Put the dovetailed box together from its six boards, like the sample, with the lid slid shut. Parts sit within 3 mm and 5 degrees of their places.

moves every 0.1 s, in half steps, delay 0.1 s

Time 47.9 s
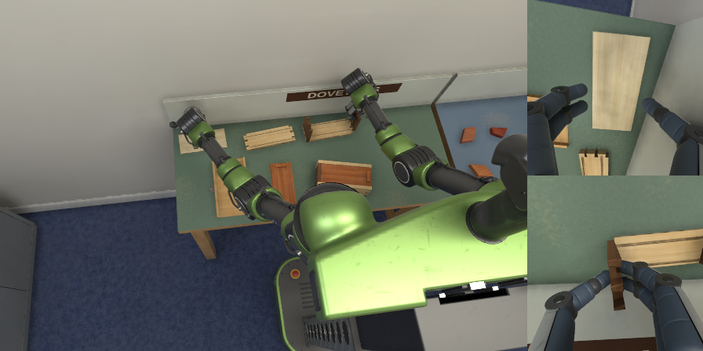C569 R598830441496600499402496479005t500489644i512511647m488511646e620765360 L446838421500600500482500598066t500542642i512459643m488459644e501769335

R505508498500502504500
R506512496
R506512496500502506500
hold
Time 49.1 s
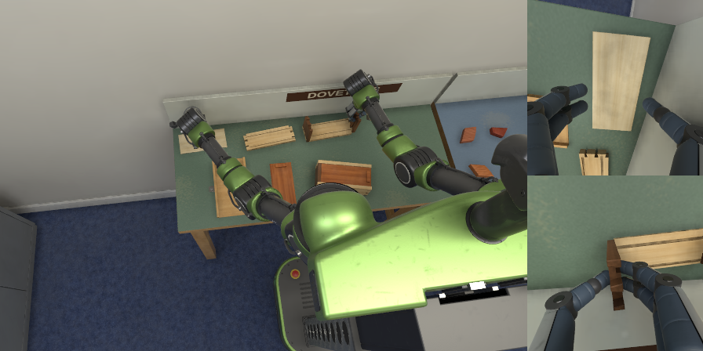C569 R599832441493600498402492480005t500489644i512511646m488511646e621766360 L446838421500600500482500598067t500543643i512459643m488459644e502769335

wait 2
R502502496
R500504496501500498500
R500508496
R502510496
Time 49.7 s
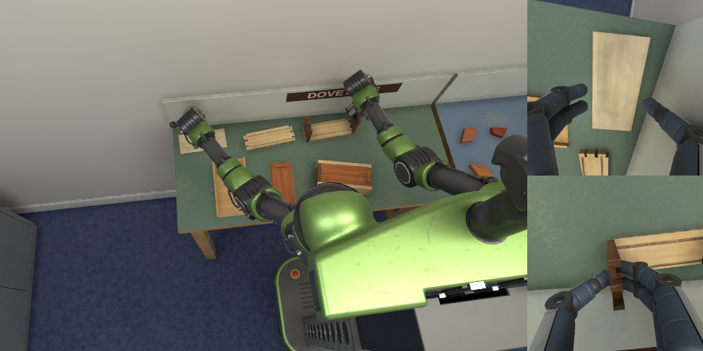C569 R599833441493600499402493480005t500489644i512511646m488511646e621766360 L446838421500600500482500598067t500543643i512459643m488459644e502769335

R503510497
R503510499
R503510499
R503510499
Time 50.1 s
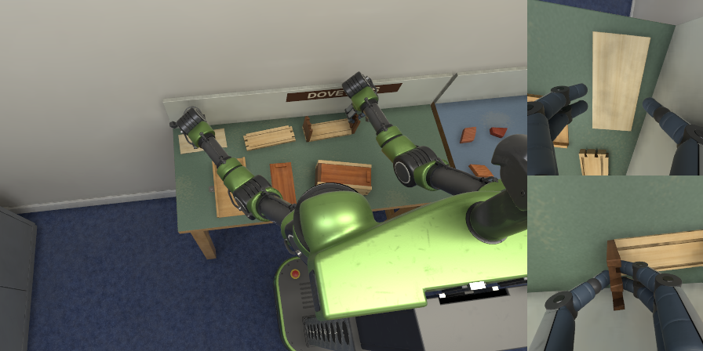C569 R599835441494600499402493480005t500489644i512511646m488511646e620765360 L446838421500600500482500598067t500543643i512459643m488459644e502769335

hold
hold
hold
L503510499
Rt500520490i500479489m500480490 L503524499
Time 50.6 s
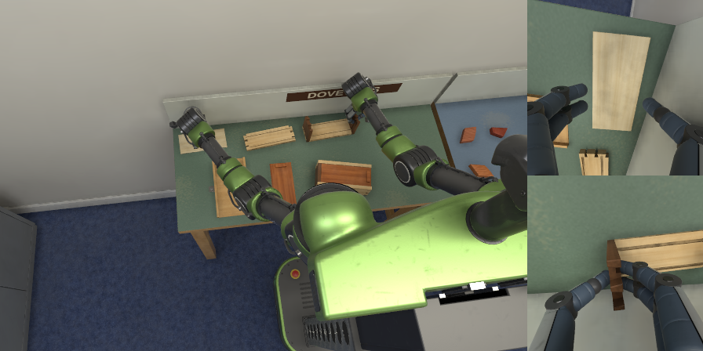C569 R599836441493600499402493480005t500489644i512511646m488511646e620765360 L446838421500600500482500598067t500543643i512459643m488459644e501768335

Rt500507497i500492497m500493497 L504540500501500498500
Rt500499500i500501500m500501500 L504548500
Rt500498500i500502500m500502500 L504542500t500500499
Rt500497500i500503500m500503500 L503530499
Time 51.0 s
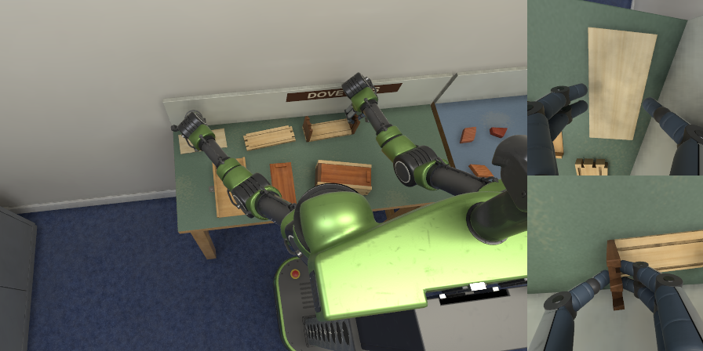C569 R599836441493600499402493480008t500487644i512512647m488513647e620765360 L446846421501600500482500598067t500543643i512459643m488459644e500767337

Rt500496500i500504500m500504500
R502498496t500488501i500511500m500511500
R502488496t500491501 Lt500501500
R501474498i500507500m500507500
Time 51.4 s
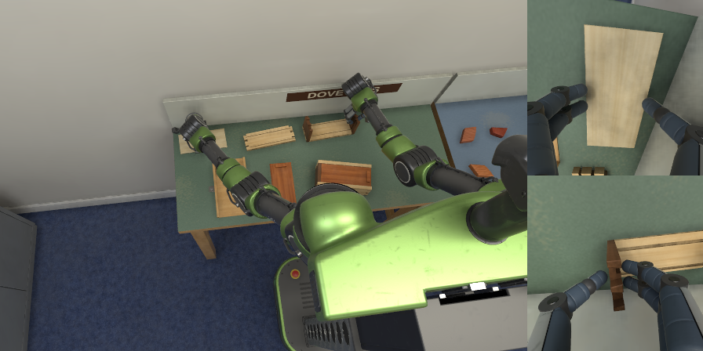C569 R599836441493600499402493480018t500482645i512517647m488517647e620765360 L446849421500600501482499598066t500542642i512459643m488459644e500766338

R502454501t500498500 Lt500501501
R503440499
R503440499t500499500
R503452497
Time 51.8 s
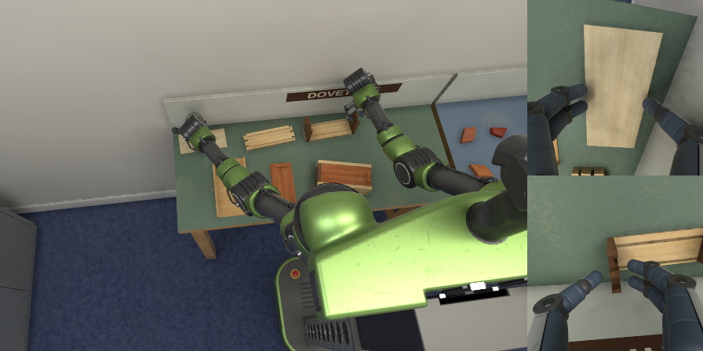C569 R599828441493600499402493480031t500475645i512524647m488524647e620766359 L446849421500600501482499598067t500543643i512459643m488459644e500766338

R503472497
hold
L503498499
R501498498
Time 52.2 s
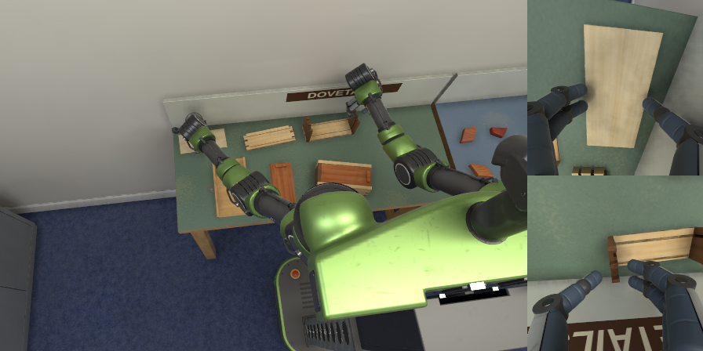C569 R599823441493600499402493480032t500475645i512524647m488524647e621766359 L446849421500600501482499598067t500543643i512459643m488459644e500766338

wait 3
L503504499
L503510499497502501500t500501499
L504516500
L504516500
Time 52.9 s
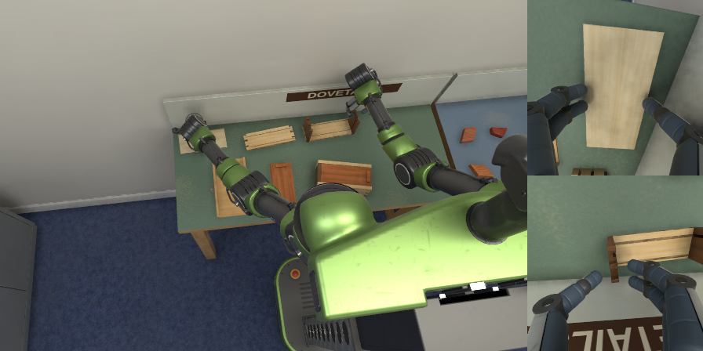C569 R599823441494600499402493480032t500475645i512524647m488524647e621766359 L446850421500600500482500598067t500543643i512459643m488459644e499766338

L504512500
L503510499t500497495i500504495m500504495
Lt500495493i500505493m500505493
L502510501t500496496i500505493m500505493
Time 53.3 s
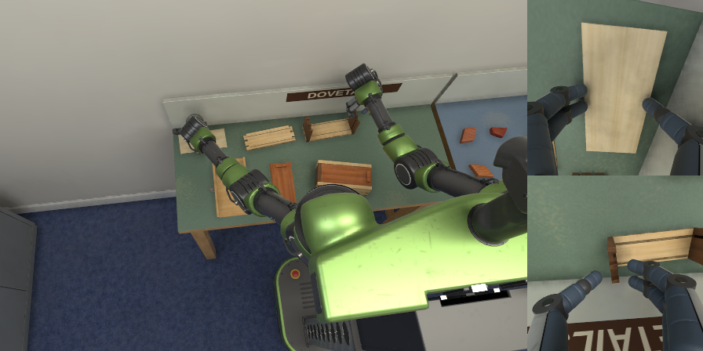C569 R599823441493600499402493480032t500475645i512524647m488524647e620766359 L446851421500600501482499598066t500543642i512459643m488459643e499765339

Lt500495500i500503501m500502501
R502500501 Lt500488500i500508502m500508502
Lt500482498i500514501m500514501
Lt500481496i500517499m500517499
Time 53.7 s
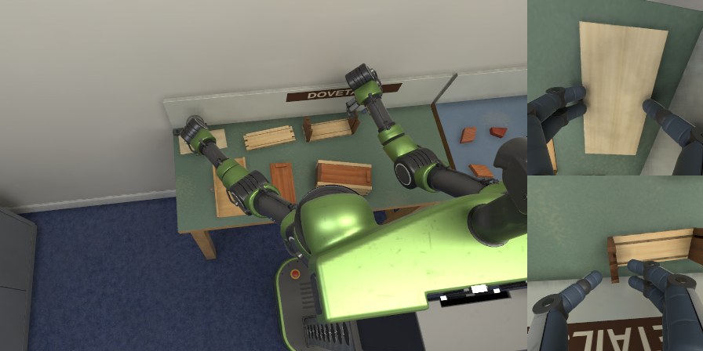C569 R599823441493600499402493480032t500475645i512524647m488524647e620766359 L446852421500600502482498598066t500542638i512459638m488459638e499765339

Lt500480495i500518497m500518497
L503508503
hold
L503510503i500517498m500517498
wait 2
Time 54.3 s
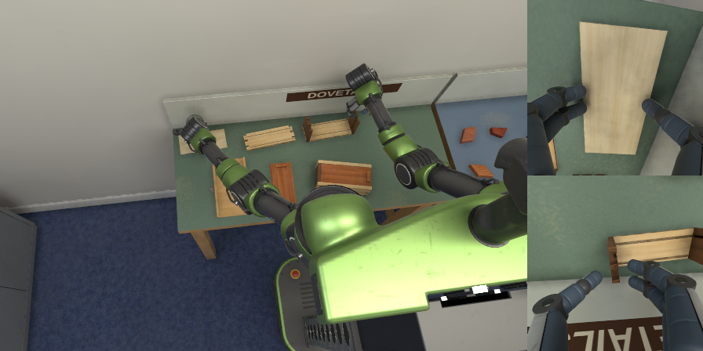C569 R599823441493600499402493480032t500475645i512524647m488524647e620766359 L446852421500600501482499598065t500541639i512458640m488459640e499765339

hold
R490492498498498504500 L503504503
R475484492499492508500t500503500i500497500m500497500 L503498503
R448470480497482518500t500506499i500494499m500495499 L503482503
R426460469495472526500t500503500i500497500m500497500 L504464502
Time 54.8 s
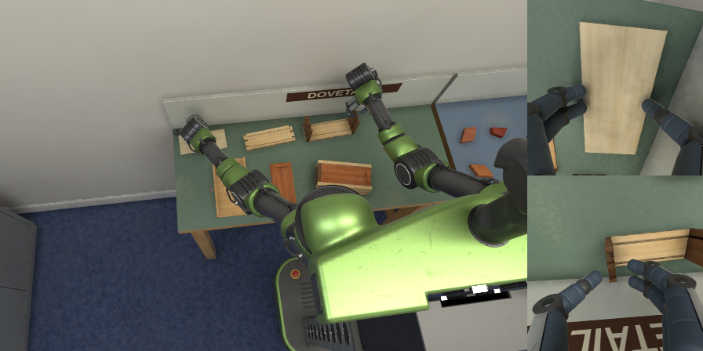C569 R598822440492600498402492480031t500475645i512524647m488524647e620766359 L446851421500600501482499598065t500541639i512458640m488459640e499765339

R411456460494468534500t500507498i500494498m500494498 L510442502499504502500
R404460455493464536500t500499500i500501500m500500501 L522428500506508502500
R400466453493462538500t500499501 L552430496518520503500
R394472453493460538500m500502501 L581442489528530501500
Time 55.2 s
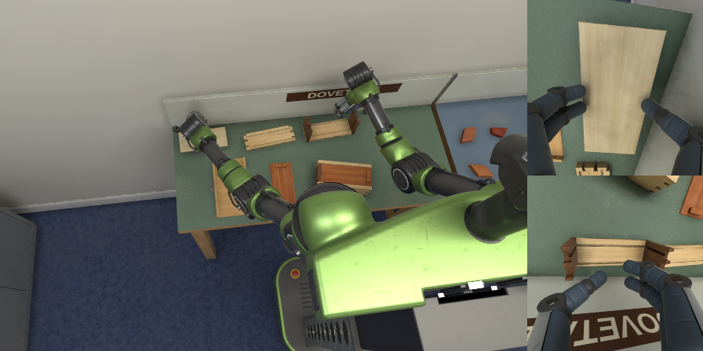C569 R581815434474596492411473462020t500481644i512518646m488518646e619768355 L448845421500600502484498599065t500540639i512458640m488458641e502769335

R393476455494462539500 L606454480538542503500
R395480456494462539500 L618458478544546503500
R399486457493464538500 L622462478547548502500
R401494458493464538500 L619462481545546502500
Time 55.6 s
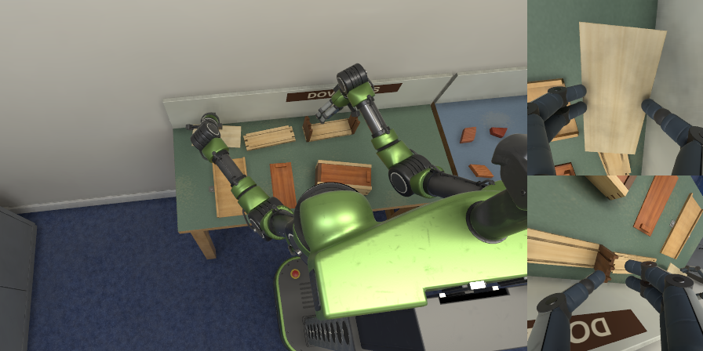C569 R562811426456588480432453444024t500479646i512520646m488520647e617768354 L464835419500597522506478597065t500541639i512458641m488458641e514780320

R400502460493464538500 L616464482545546502500
R403510461493466536500 L614466483545546502500
R422512469496472529500 L618466483545548502500
R448512478498482521500 L621464482547548502500
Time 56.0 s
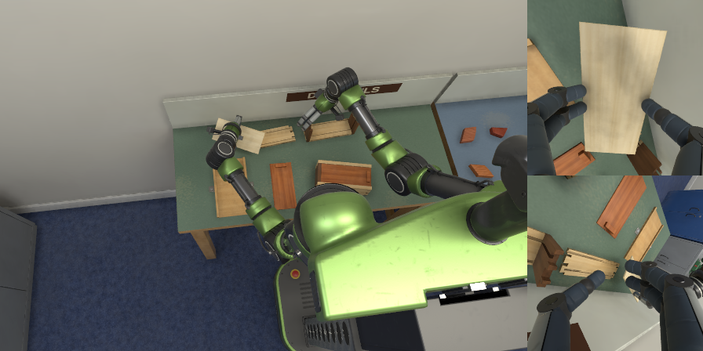C569 R543810419444575464458437434024t500479646i512520646m488520647e613766354 L485829417509588547533453582065t500541639i512458641m488458641e525785306

R475506487 L619464481547548502500
R492502494 L612468482543544501500
L589474485534534501500
R503500499500500500500 L560484491524524499500
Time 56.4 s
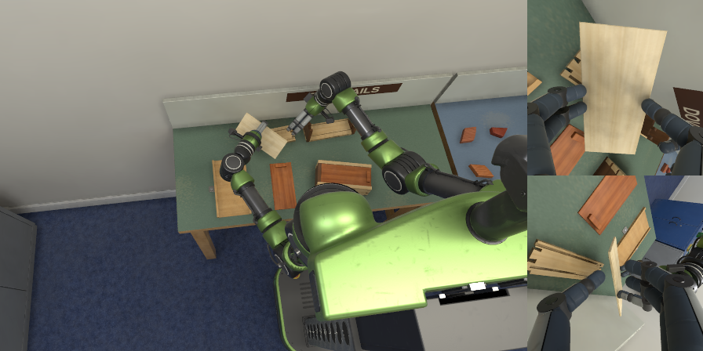C569 R535812416441569459469433432024t500479646i512520646m488520647e611765355 L503824414522575563552437557065t500541639i512458641m488458641e531786297

L530490495
L514496497
hold
L503498497500502500500
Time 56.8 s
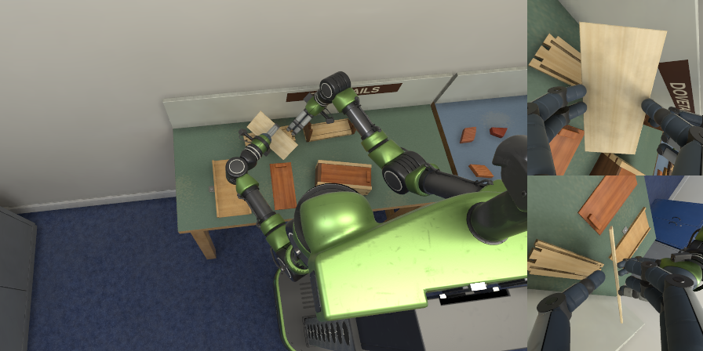C569 R535812416441569459469433432024t500479646i512520646m488520647e611765355 L514821413531565569558430541065t500541639i512458641m488458641e533786295

hold
hold
R494506493502498501500
R484516487503498499500t500502500i500498501m500498500
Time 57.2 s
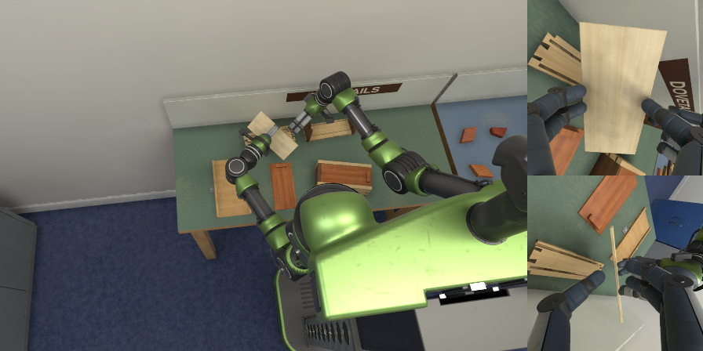C569 R535812416441569459469433432024t500479646i512520646m488520647e611765355 L514820413531565569559430540065t500541639i512458641m488458641e533786295

R474526478t500505498i500497499m500496499
R471530477t500502500i500498500m500498500 L501498498
R473532478
R478528480t500502500i500497500m500497500
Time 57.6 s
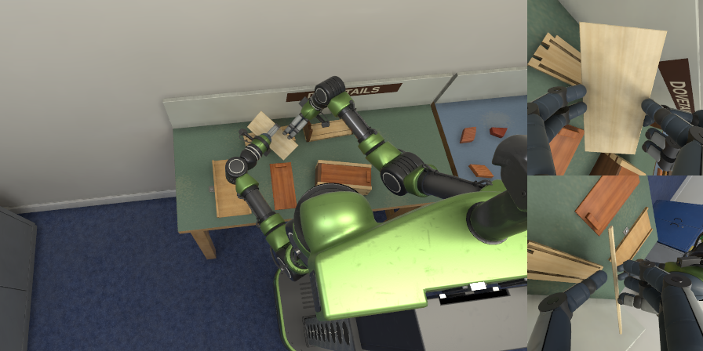C569 R531816413442570459470434431019t500482645i512518646m488518646e610765354 L514821413531565569559430540065t500541639i512458641m488458641e533786295

R487518486t500505500i500496500m500495500
R494508493i500496500m500495500
Rt500504500i500496500m500495500
Rt500505500i500496500m500495500
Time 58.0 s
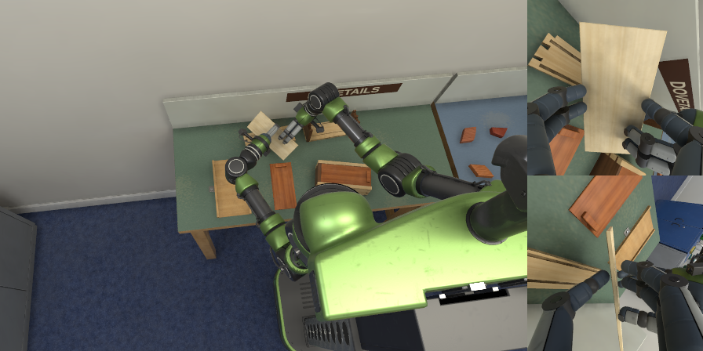C569 R528820411442570459470434431013t500485645i512515646m488514647e608765353 L514821413531565569559430540065t500541639i512458641m488458641e533786295

Ri500496500m500495500
Rt500505500i500496500m500495500
Rt500499500i500496500m500495500
Rt500499500i500496500m500499500
